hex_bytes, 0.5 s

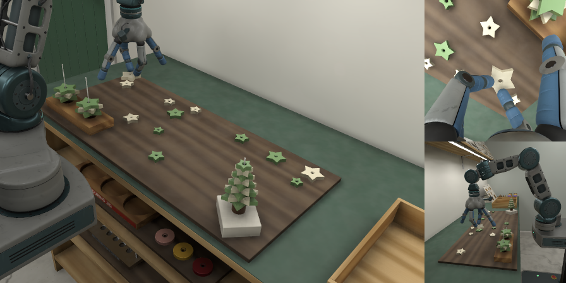R -205 506 1157, 0 100 1, -64 -1 77, 15, tips 0 -16 158, 105 0 153, 0 18 158, -104 0 153. Base. Camera 639, 3 54 84, 100 -6 0

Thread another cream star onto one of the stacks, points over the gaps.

CCA7074EC8027F86D1FF38008008007CC8008208008008007E88007EE800800800
